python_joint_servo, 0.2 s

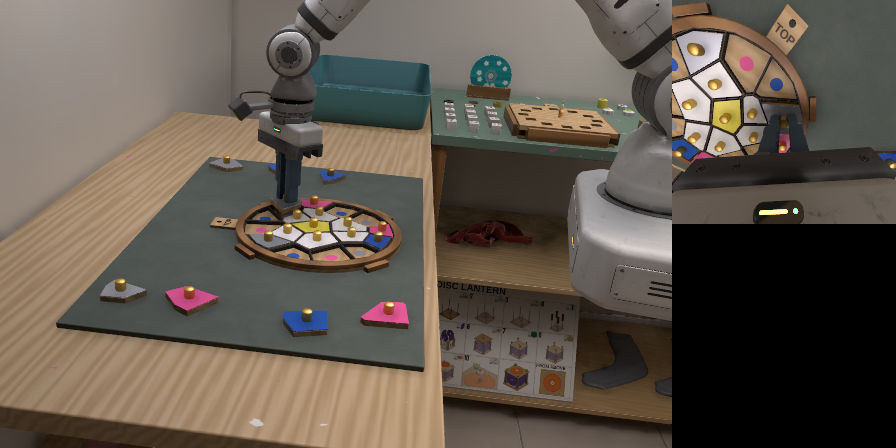R joints -9 42 100 0 39 -45, 609 86 47, 0 0 -100, 81 -59 0, 11. Torso joints 511. Camera 269 1085 447, 23 -89 -39, -96 -28 7
arm.servo_j([-0.155, 0.726, 1.739, 0.000, 0.675, -0.790])
arm.gripper.move(0.011)
torso.move(0.511)

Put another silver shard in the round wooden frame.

arm.servo_j([-0.156, 0.742, 1.735, 0.000, 0.667, -0.789])
arm.gripper.move(0.000)
